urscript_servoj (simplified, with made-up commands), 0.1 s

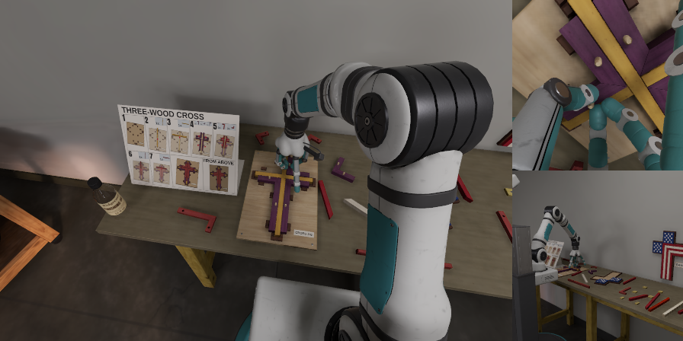R joints -19 27 104 0 50 -71, 556 168 41, -1 -1 -100, 0 100 -1, 8, tips 0 -12 146, 100 -32 140, 6 10 146, -6 10 146, -90 -29 145. Torso joints 527. Base. Camera 16 199 705, 60 9 -80, 15 -99 0
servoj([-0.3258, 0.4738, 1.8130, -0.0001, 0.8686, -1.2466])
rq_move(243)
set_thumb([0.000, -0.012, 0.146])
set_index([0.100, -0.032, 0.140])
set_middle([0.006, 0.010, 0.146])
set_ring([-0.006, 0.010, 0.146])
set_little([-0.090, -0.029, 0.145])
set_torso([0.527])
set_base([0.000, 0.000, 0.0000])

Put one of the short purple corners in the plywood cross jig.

servoj([-0.3253, 0.4767, 1.8146, -0.0002, 0.8637, -1.2473])
rq_move(255)
set_thumb([0.000, 0.001, 0.138])
set_index([0.101, -0.033, 0.139])
set_middle([0.001, 0.001, 0.139])
set_ring([0.000, -0.001, 0.139])
